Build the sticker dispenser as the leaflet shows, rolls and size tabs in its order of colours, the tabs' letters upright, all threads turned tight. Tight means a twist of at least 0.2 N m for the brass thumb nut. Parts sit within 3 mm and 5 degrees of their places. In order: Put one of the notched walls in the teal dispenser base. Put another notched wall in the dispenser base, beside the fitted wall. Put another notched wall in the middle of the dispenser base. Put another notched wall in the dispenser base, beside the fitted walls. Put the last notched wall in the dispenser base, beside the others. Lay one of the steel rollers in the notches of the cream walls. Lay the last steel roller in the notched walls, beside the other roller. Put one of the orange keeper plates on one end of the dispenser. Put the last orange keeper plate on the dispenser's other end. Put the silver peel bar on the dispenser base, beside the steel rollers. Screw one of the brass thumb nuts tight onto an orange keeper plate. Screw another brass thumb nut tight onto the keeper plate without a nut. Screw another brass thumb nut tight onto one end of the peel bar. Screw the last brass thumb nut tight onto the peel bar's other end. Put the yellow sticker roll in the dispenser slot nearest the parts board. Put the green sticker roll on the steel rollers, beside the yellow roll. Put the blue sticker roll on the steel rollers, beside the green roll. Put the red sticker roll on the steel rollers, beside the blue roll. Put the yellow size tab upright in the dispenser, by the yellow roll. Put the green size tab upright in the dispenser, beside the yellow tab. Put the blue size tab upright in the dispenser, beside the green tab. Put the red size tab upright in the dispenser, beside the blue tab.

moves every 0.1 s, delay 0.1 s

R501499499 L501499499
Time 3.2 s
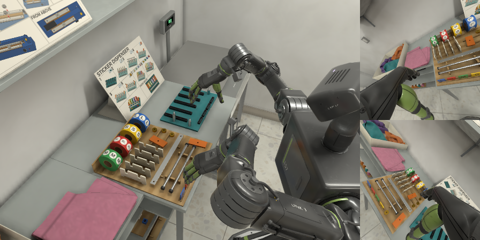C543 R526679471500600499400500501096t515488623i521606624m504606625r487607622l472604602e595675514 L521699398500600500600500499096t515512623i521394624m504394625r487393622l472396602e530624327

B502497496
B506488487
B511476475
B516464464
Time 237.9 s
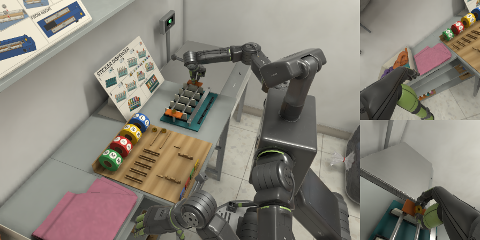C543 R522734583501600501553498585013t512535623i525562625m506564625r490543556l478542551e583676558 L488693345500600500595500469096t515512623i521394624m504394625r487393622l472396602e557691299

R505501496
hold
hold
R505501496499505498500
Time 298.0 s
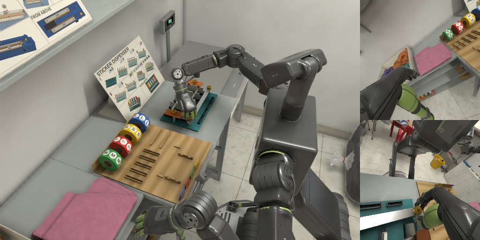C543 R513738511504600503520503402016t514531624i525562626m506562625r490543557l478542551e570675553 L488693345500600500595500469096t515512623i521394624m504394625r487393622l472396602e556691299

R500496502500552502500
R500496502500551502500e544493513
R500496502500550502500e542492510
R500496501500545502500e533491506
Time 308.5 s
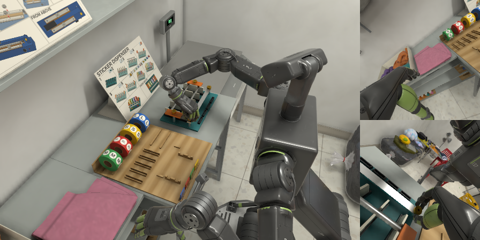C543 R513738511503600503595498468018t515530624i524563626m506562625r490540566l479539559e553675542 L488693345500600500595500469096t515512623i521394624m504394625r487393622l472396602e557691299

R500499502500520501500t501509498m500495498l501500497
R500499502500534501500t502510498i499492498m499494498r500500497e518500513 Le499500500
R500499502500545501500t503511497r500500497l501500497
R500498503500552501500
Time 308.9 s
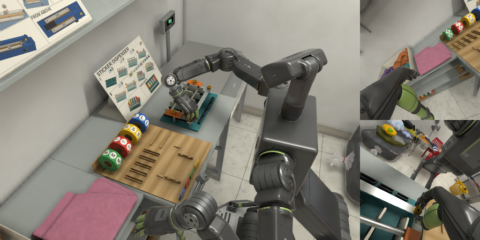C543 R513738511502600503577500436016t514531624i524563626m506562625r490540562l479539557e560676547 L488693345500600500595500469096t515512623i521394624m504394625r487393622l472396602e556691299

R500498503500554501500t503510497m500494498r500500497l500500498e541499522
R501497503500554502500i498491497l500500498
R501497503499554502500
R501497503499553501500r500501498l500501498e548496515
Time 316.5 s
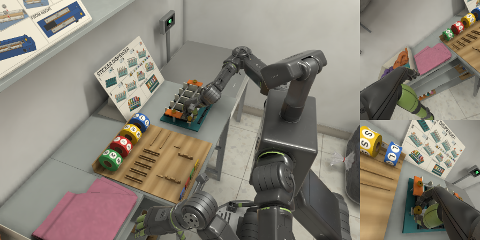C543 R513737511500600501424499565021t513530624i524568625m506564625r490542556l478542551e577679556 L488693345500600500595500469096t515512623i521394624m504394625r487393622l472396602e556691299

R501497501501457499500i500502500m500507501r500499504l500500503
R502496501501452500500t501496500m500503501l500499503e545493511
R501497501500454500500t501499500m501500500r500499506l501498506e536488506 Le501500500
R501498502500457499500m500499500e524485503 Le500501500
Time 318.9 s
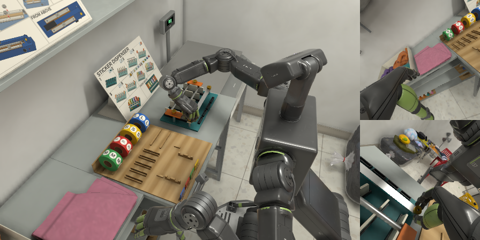C543 R513738511503600503595498468019t515530624i524565625m506563625r490540566l478539559e553675542 L488693345500600500595500469096t515512623i521394624m504394625r487393622l472396602e556691299

Rt501508498i499495499m500497498r500500497l501500497
hold
R501499501500506501500r500500497
R501499501500517501500m500496499r500500497l500500498
R501499502500530501500t501506498i499495498l500500498e516500512
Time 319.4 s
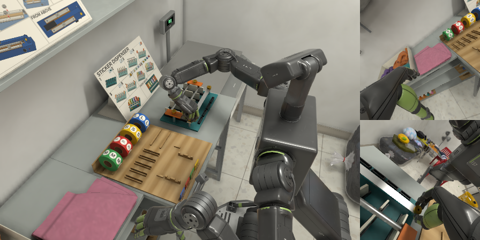C543 R513738511502600503592499461018t514531624i524564626m506563625r491540562l479539556e554675543 L488693345500600500595500469096t515512623i521394624m504394625r487393622l472396602e556691299

R500499502500543501500r500500497l500501498
R501498502500550501500e534500521
R501497502499553501500t502508498i499494499m500495498r499500497l500501498
R501497502499554501500t502509498r499501498l500501498e545498521
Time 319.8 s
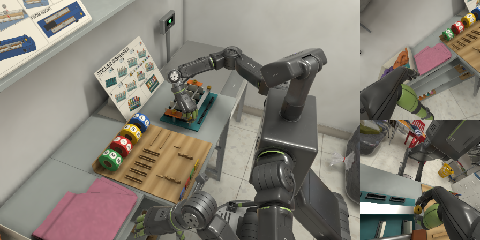C543 R513738511502600503549502413018t514531624i524564625m506563625r491540559l479540554e568676552 L488693345500600500595500469096t515512623i521394624m504394625r487393622l472396602e557691299

R501497502499554501500t502510497i499493498l500501498
R501497502499552502500m500494498r500501499l500501498
R501497501500551502500r500501499
R501496501499548501500e537493507
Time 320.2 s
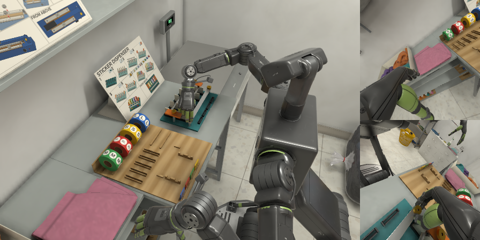C543 R513738511503600503471503404017t515532624i524565626m506563625r490541557l478541551e587675558 L488693345500600500595500469096t515512623i521394624m504394625r487393622l472396602e557691299

R501496500499542501500e530492505
R502497500500537501500t502509498r500501499e520495502
R502497499500535501500
R502497499499533501500
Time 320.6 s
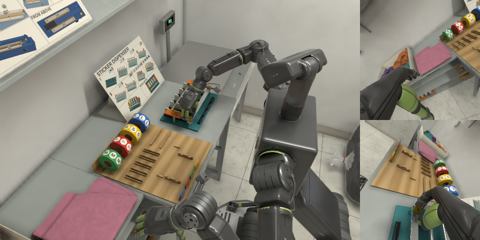C543 R514738511503600502416504445017t515532624i524564625m506563626r490542556l478542551e596673560 L488693345500600500595500469096t515512623i521394624m504394625r487393622l472396602e556691299

R502498498499533501500
R502499498500535500500e497512501
R502499498500539500500
R501499498500543500500
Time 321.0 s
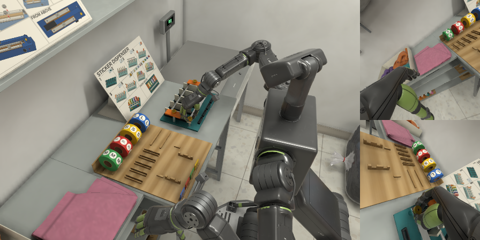C543 R514738511502600501401503489017t514532624i524564625m506563626r490542556l478542551e596676560 L488693345500600500595500469096t515512623i521394624m504394625r487393622l472396602e556691299

R501500498501547500500
R501500498501550500500
R500500498500543500500
R500500499500531500500t502507498i499495499m500495498r500501500
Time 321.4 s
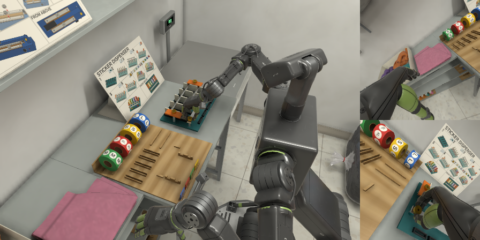C543 R514738511501600501418500557017t514532624i524564625m506563626r490542556l478542551e579679556 L488693345500600500595500469096t515512623i521394624m504394625r487393622l472396602e556691299

R500500499501517499500t501503499i500498499m500498499
Rt500499500i500501500m500501500r500499500
R500500500500491499500t501497500i500503500m500503500r500499500
R500499500500478500500t501496500i500505500m500505500
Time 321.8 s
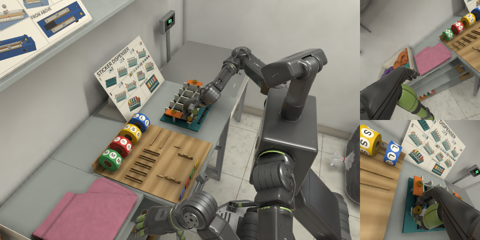C543 R513738511501600501431500572019t513530624i524565625m506563625r490542556l478542551e575679555 L488693345500600500595500469096t515512623i521394624m504394625r487393622l472396602e556691299

R500497500500463500500t501494500i500505500m500508500r500499502l500499501
R500496501501453499500t501496500i500502500m500506500r500499506l501498505e546492512 Le499500500
R501495502501452500500m500502500r500499505l500499504e542491509
R501496502500455500500l500499503e533487505 Le500499500
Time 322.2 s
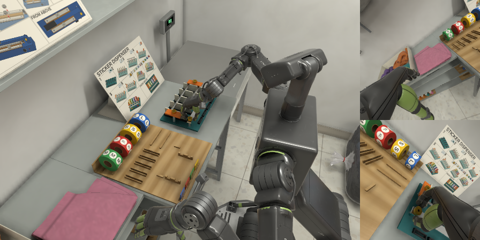C543 R513737511502600502403502522030t515525624i524570625m506571625r490541560l478540554e592677559 L488693345500600500595500469096t515512623i521394624m504394625r487393622l472396602e556691299

R500497502499458501500m500499500r500500502l500500502e521484501
R499498502499462501500m500499500r500500502
R499498502500464501500
R499499502500465500500r500500502l500500502
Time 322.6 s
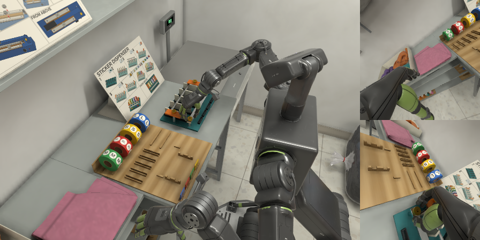C543 R514736511502600502408503461030t515524624i524569625m506570625r490541563l478540556e597672560 L488693345500600500595500469096t515512623i521394624m504394625r487393622l472396602e557691299

R498499501500465500500r500500502
R499500501500464500500r500500502
R500500500500460500500r500500502l501500501
R499499500500454500500e468501494
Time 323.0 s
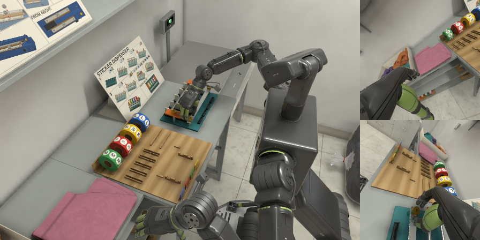C543 R513736511502600502449503414030t515524624i524569625m506569625r490541565l478540558e591674559 L488693345500600500595500469096t515512623i521394624m504394625r487393622l472396602e557691299

R499500500501450499500
R500500499501448499500l500499501
R500501499500447499500e456502484
R500501500500447499500
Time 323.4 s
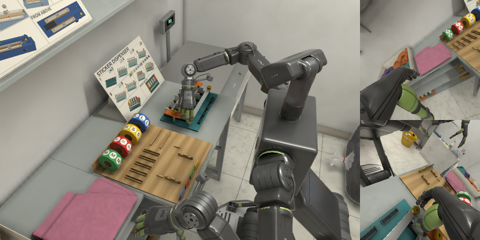C543 R513736511502600502524502403030t515524624i524569625m506569625r490541566l479539559e572675554 L488693345500600500595500469096t515512623i521394624m504394625r487393622l472396602e556691299

R501502500501447499500e457501478
R501504499501446499500
R501504500501451499500t500509500i500495500m500495500e467499478
R501504501501463499500e479496484
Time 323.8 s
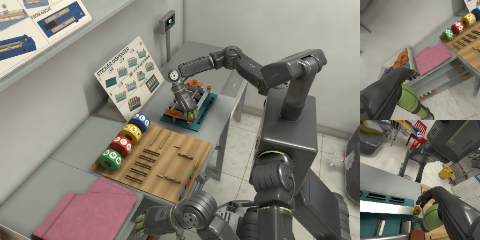C543 R513737511502600501581499441029t515525624i524569625m506569625r490541566l479539560e556675545 L488693345500600500595500469096t515512623i521394624m504394625r487393622l472396602e557691299

R500502501501476500500t500504500i500495500m500495500
R501500501501489500500t500498500i500499500m500495500
Rt500502499i499497499m500499499
Rt500507498i499495498m500497498r500500498l500501498
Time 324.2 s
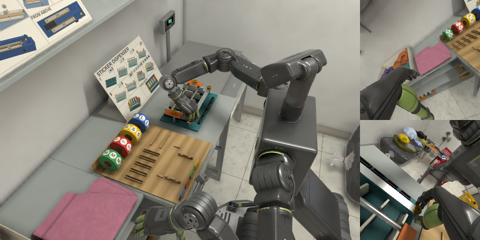C543 R513738511502600503595499468020t515530624i524566626m506563626r490541566l479539560e553675542 L488693345500600500595500469096t515512623i521394624m504394625r487393622l472396602e556691299

R500500501t501508498r500500497l501500497
R500499501500504500500l501501497
R500499501500512501500r500500497l501501497
R501498501500522501500i499495499m500497499r500500497
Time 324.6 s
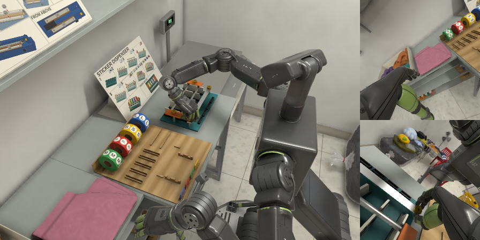C543 R513738511502600503592499460018t515532624i524566625m506563625r490541563l479540556e554675543 L488693345500600500595500469096t515512623i521394624m504394625r487393622l472396602e556691299

R501498502500532501500l500500498
R501498502499538501500r500500497l500500498e523499516
R501497502499540501500
R501497501500541501500t501507499i499494499m500496499r499500497l500501498
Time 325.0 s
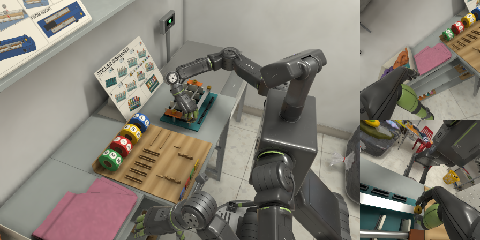C543 R513738511502600503564501423018t515532624i524566625m506564625r491540560l479540554e563675549 L488693345500600500595500469096t515512623i521394624m504394625r487393622l472396602e557691299

R501498501500541501500t501508498i499493498m500495498l500501498
R501498501499541501500r500501498e535498515
R501498502499541501500t502509497l500501499
R501498501499537501500l500501499
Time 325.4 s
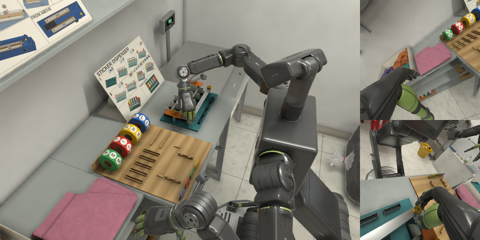C543 R513738511502600503499503400016t514532624i524565625m506563625r490541557l478541552e578675556 L488693345500600500595500469096t515512623i521394624m504394625r487393622l472396602e557691299

R501498501499528501500t503509498r500501499
R501498501500518501500
R500498501500508501500
Rr499501499
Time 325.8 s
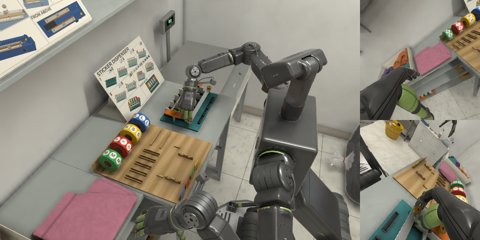C543 R513738511502600502470503405016t514532624i524565625m506563625r490542556l478542551e586675558 L488693345500600500595500469096t515512623i521394624m504394625r487393622l472396602e557691299

R501498500500500500500
hold
hold
R500499501500506500500t503512496i499492498
R499499501500514500500t504521492i498488497m499491497r500500501l500499501e510495502
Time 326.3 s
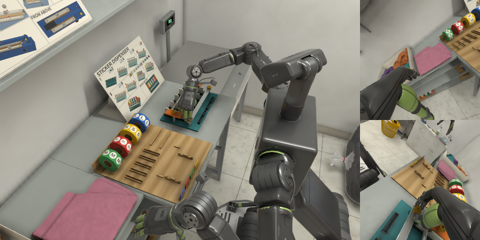C543 R513738511502600502468503405016t515532624i524565625m506562624r490543556l478542551e586675558 L488693345500600500595500469096t515512623i521394624m504394625r487393622l472396602e556691299

R500498501500521501500t504523491i498487496m499491496
R500498501500525501500t504518494i498489497m500494498r500501500
R500498501499527501500i498488496l501501499
R501498501499528500500
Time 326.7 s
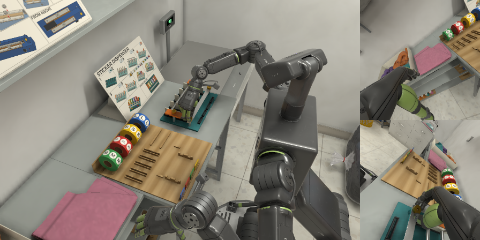C543 R513738512502600502439503421015t515533624i525565625m506561624r490543557l478541552e593674559 L488693345500600500595500469096t515512623i521394624m504394625r487393622l472396602e557691299

R501498500500529500500t503518493
R501499500500527500500t503519493i497488496m499493497
R501499500499522500500t504522491i497487495m499492496
R500498501499517500500t505520492i497488496m499493497
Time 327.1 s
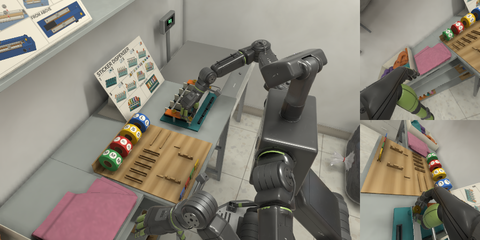C543 R514738512502600502411502455014t513533624i524564625m506561624r490543556l478542551e598673560 L488693345500600500595500469096t515512623i521394624m504394625r487393622l472396602e557691299

R500498501500509500500
Rt507522491i498487496m500492497
Rt507525490i497485495m500491496
Rt507526489
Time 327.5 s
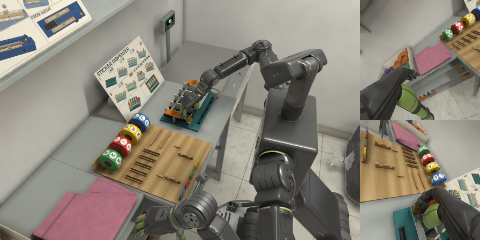C543 R513738512502600502407502462013t514534623i524564625m505560624r490543556l478542551e598673560 L488693345500600500595500469096t515512623i521394624m504394625r487393622l472396602e557691299

Rt507527488i497482494m500491496
Rm500491497
R500498499500501500500
R500499499500505500500
R501499499500510500500t507527488m500494497e498497499
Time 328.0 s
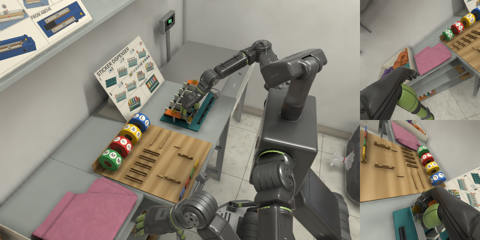C543 R513738512501600502406502466011t514534623i525564625m505557624r490543556l478542551e598673560 L488693345500600500595500469096t515512623i521394624m504394625r487393622l472396602e557691299

R501499498500514500500
R501500498500517500500
R501500499500516499500
R501500499500512499500t510527488i495482493
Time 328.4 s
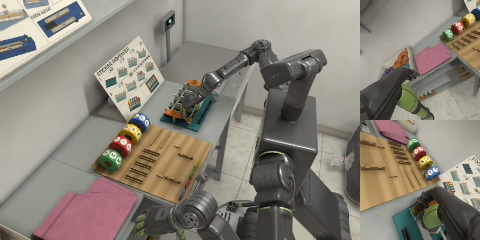C543 R514738512501600502401501488011t512535623i526563625m505558624r490543556l478542551e597673560 L488693345500600500595500469096t515512623i521394624m504394625r487393622l472396602e556691299

hold
R500499499500502500500
Rt512527488i496481493m501494498
hold
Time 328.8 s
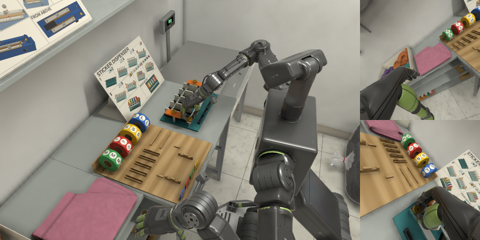C543 R514738512501600502400501493011t512535623i525564625m506558624r490543556l478542551e596673560 L488693345500600500595500469096t515512623i521394624m504394625r487393622l472396602e556691299

hold
R501500499500504499500t513532485i496478491m500491496
R501500499500509499500t513533484
R501501499500513500500i495477491
R501500498499515500500
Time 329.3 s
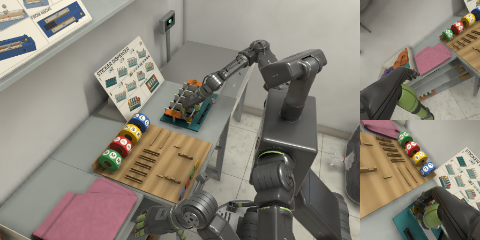C543 R514738512501600502400501505011t512535623i526564625m506558624r490543556l478542551e595673560 L488693345500600500595500469096t515512623i521394624m504394625r487393622l472396602e556691299

R501500499499514500500t513533483
R501500499500510499500t514533483
R501500499500506499500
hold
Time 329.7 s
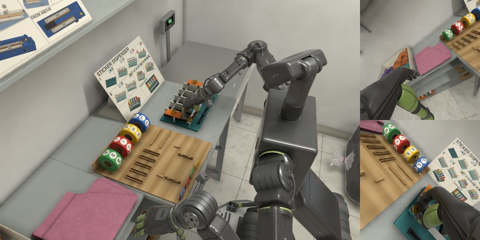C543 R514738512501600501402501519011t512535623i524565626m506558624r490543556l478542551e592674559 L488693345500600500595500469096t515512623i521394624m504394625r487393622l472396602e556691299

hold
R501501499500505499500
R501501498500509499500
R501501498500513499500
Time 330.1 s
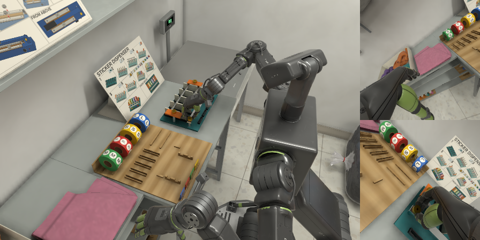C543 R514738512501600501403500524011t512535623i524565626m506558624r490543556l478542551e590674559 L488693345500600500595500469096t515512623i521394624m504394625r487393622l472396602e556691299

R501501499500516499500t515533483i496475489
R501501499500514499500e485498497
R501501499500510500500
R501501498500506500500
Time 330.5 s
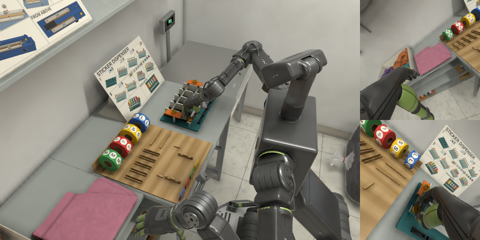C543 R514738512501600501409500542010t512535623i527563625m506558624r490543556l478542551e585674558 L488693345500600500595500469096t515512623i521394624m504394625r487393622l472396602e556691299

Rt517533483i493475489
hold
hold
R501502499500505499500t518534483i495476490
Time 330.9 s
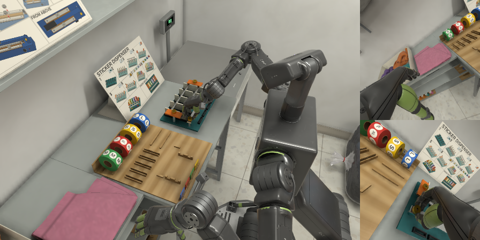C543 R514738512500600502411499545011t512535623i525564625m506558624r490543556l478542551e585674558 L488693345500600500595500469096t515512623i521394624m504394625r487393622l472396602e556691299

R501502499500510499500
R500501496499513499500t517533482i497475489m499496498
R498501496499515499500i496473488m500504502
R498501495500513499500t515530484m500497498
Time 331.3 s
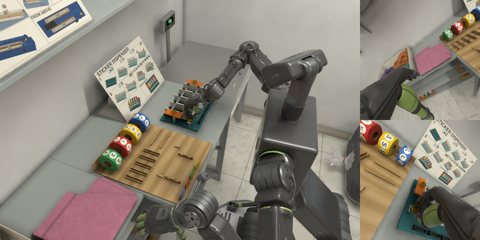C543 R515738513501600502419500559005t515538623i528565626m506551621r490543556l478542551e580674556 L488692345500600500595500469096t515512623i521394624m504394625r487393622l472396602e556691299

R497501495500509500500
Ri491472487m500494496
R497501495
Ri493473488m500499499
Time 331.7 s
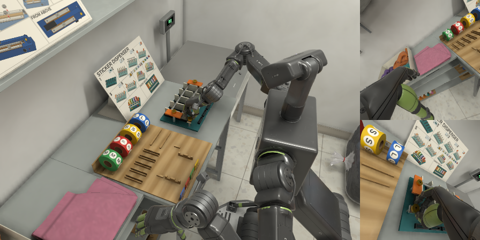C543 R515738512501600502427499568004t513538622i523565625m506548619r490543556l478542551e577674555 L488692345500600500595500469096t515512623i521394624m504394625r487393622l472396602e556691299

Ri500476490
R496500494499500500500t504527486i501482494
hold
Rt504527486i498480493m499496499
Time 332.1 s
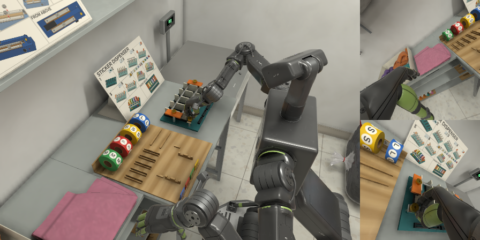C543 R516738513501600502428500569000t514542621i522563625m506550619r490543556l478542551e577674555 L489692345500600500595500469096t515512623i521394624m504394625r487393622l472396602e556691299

Rt505520491i499484495m499496499
Rt503507498i500494499m500498500
Rt501499500i500501500m501501500
Rt501497500i500503500m501504500
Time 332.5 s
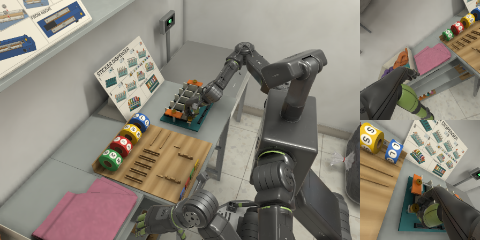C543 R515738513501600502428500569002t512540622i521565626m506550620r490543556l478542551e576674555 L488692345500600500595500469096t515512623i521394624m504394625r487393622l472396602e556691299

R496500494t502496500i500504500m501506500
Rt505485501i501510499m501516503r500498503l500498504
Rt507482502i502511499m500521505r500499503l500499503
Rt506483502i502506500m500524506r500498506l501498506
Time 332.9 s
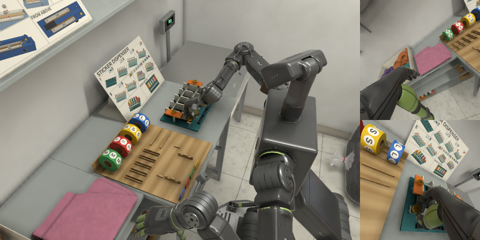C543 R514738512501600501427500568027t514527623i523575625m506563622r490542559l478541553e576674555 L488692345500600500595500469096t515512623i521394624m504394625r487393622l472396602e556691299

Rt501494501i501497500m499518504r500499503l500500503
Rt499501501m500518504l500500503
Ri500495500m500514503r500500502l500500502
Ri500498500m501513503
